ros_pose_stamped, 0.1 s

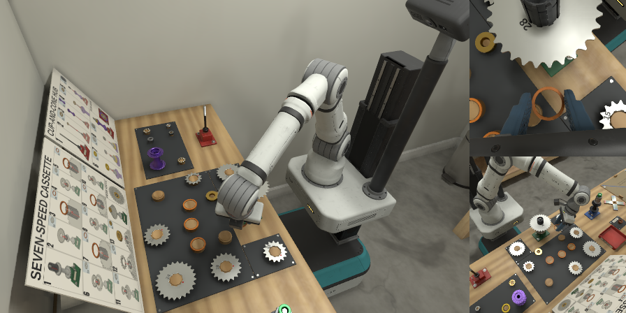R 505 219 79, -21 -38 -90, -84 55 -4, 41. Camera 721 701 762, -28 -70 -66, -94 35 3
pose: {position: {x: 0.5052, y: 0.2193, z: 0.0794}, orientation: {x: 0.459, y: -0.860, z: 0.123, w: 0.187}}
gripper: {position: 0.0410}

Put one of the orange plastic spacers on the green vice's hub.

pose: {position: {x: 0.5055, y: 0.2196, z: 0.1151}, orientation: {x: 0.528, y: -0.818, z: 0.141, w: 0.179}}
gripper: {position: 0.0321}
